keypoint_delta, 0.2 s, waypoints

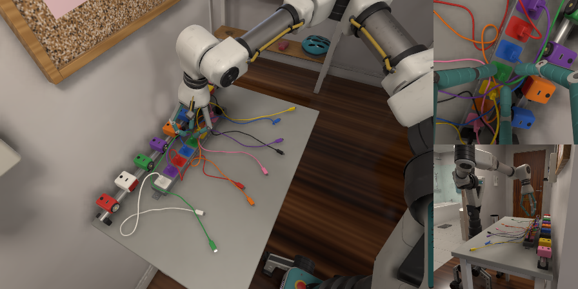R -105 554 491, -19 98 7, -81 -20 55, 26, tips 0 -19 199, 17 10 200, -17 10 199. Base. Camera 681, -3 79 62, 100 4 0

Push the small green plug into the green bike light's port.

R491475457525499483533512482t500500500i500500500m500500500 B500500500
